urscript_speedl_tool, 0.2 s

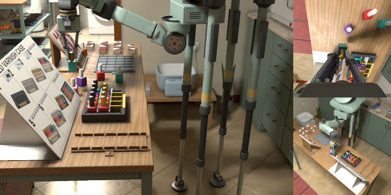R -289 403 1341, 0 100 0, 99 0 14, 15. Base. Camera 562, 0 40 92, 100 -1 0

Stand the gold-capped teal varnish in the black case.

speedl(in_tool([-0.143, 0.173, -0.023, 0.01, 0.04, 0.15]), a=5)
rq_move(238)
set_base([0.000, 0.000, 0.00])
